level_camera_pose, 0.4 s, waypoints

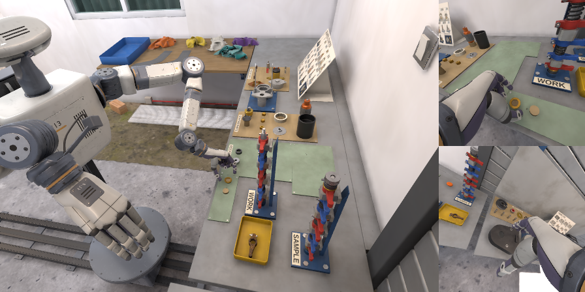R -221 429 258, 0 100 0, 88 0 -48, 96, tips 15 -12 123, 21 106 124, 4 106 125, -13 107 122, -28 104 102. L -36 790 696, 26 87 -43, -89 5 -45, 36, tips 16 -12 124, 15 -81 125, 6 -44 75, -10 -40 66, -22 -39 60. Camera 833, -6 67 74, 100 9 0
R445607314500600500588500452096t500500500i500500500m500500500r500500500l500500500 L491697424526587457411505455036t500500500i500500500m500500500r500500500l500500500

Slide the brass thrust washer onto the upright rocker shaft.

L491704424526587457411505455025t500491500i500508500l501500499
